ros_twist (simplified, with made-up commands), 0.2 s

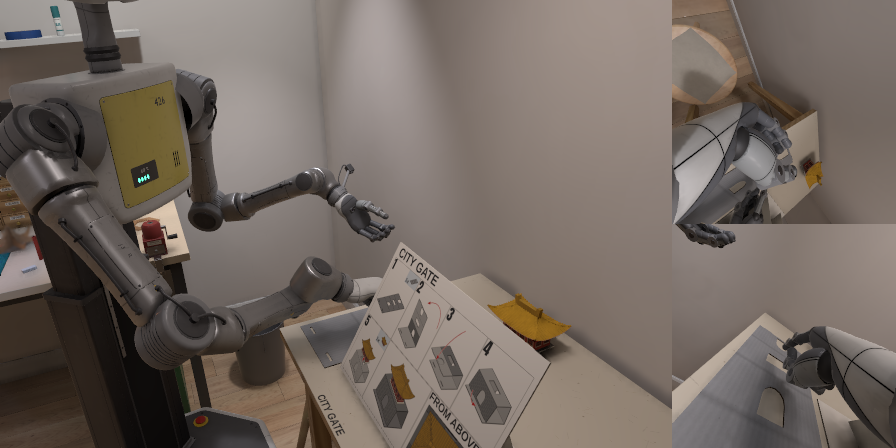R 561 165 24, 26 22 -94, 73 59 34, 0, tips 27 85 102, 31 119 131, 5 43 70, -11 40 63. L 502 410 159, 90 -44 4, -16 -25 95, 27, tips 15 -29 134, 25 -72 135, 7 -72 135, -11 -73 131. Base. Camera 845 -840 722, -33 85 -40, 94 34 -7

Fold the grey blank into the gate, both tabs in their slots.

right_twist: {linear: {x: 0.000, y: 0.000, z: 0.000}, angular: {x: 0.00, y: 0.00, z: 0.00}}
right_gripper: {position: 0.000}
right_thumb: {thumb_x: 0.000, thumb_y: 0.000, thumb_z: 0.000}
right_index: {index_x: 0.000, index_y: 0.000, index_z: 0.000}
right_middle: {middle_x: 0.000, middle_y: 0.000, middle_z: 0.000}
right_ring: {ring_x: 0.000, ring_y: 0.000, ring_z: 0.000}
left_twist: {linear: {x: -0.003, y: 0.009, z: -0.061}, angular: {x: -0.73, y: 0.44, z: 0.14}}
left_gripper: {position: 0.027}
left_thumb: {thumb_x: 0.000, thumb_y: 0.000, thumb_z: 0.000}
left_index: {index_x: 0.000, index_y: 0.000, index_z: 0.000}
left_middle: {middle_x: 0.000, middle_y: 0.000, middle_z: 0.000}
left_ring: {ring_x: 0.000, ring_y: 0.000, ring_z: 0.000}
cmd_vel: {linear: {x: 0.000, y: 0.000}, angular: {z: 0.00}}
